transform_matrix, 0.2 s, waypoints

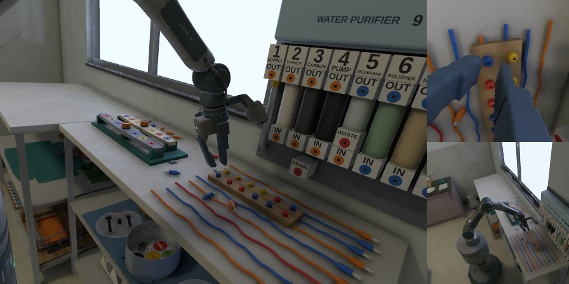R 674 62 910, 29 -2 -96, 96 -6 29, 22. Base. Camera 292 -493 1197, 50 80 -33, 87 -48 15
matrix: 0.064 0.955 0.288 0.674 0.998 -0.061 -0.020 0.062 -0.001 0.289 -0.957 0.910; gripper: 0.022
base: 0.000 0.000 0.000

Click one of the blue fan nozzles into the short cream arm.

matrix: 0.054 0.957 0.284 0.679 0.999 -0.052 -0.012 0.061 0.003 0.285 -0.959 0.882; gripper: 0.019
base: 0.001 0.001 0.000
